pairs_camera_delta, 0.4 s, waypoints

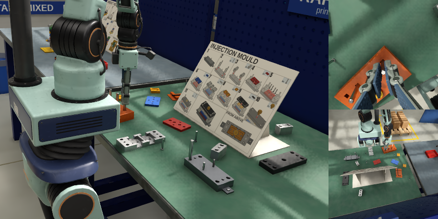R -139 -41 1288, -9 92 39, 22 40 -89, 9. Base. Camera 548, 8 -92 -39

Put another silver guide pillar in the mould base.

position x=+4 y=-27 z=-12 grip=-9 | base forward=+0 left=+0 turn_left=+0.0
